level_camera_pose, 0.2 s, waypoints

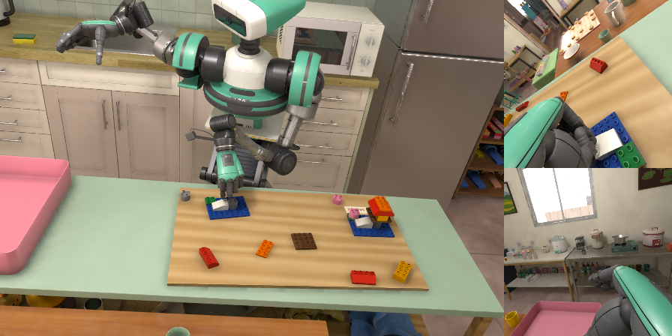R -451 452 1205, -27 63 -73, -96 -24 15, 96, tips 15 -12 123, 21 106 124, 4 106 125, -13 107 122, -28 104 102. L -11 810 1061, 3 100 1, -26 0 97, 0, tips 23 -45 83, 17 -49 125, 6 -44 75, -10 -40 68, -22 -39 60. Base. Camera 1677, 5 55 83, 100 -10 0
R387613551473563427404476515096t500500500i500500500m500500500r500500500l500500500 L497702515503600501474500597000t500500500i500500500m500500500r500500500l500500500 B500500500

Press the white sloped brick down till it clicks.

L496704515503600492474508596000t498501498i500501500r500500499l500500499
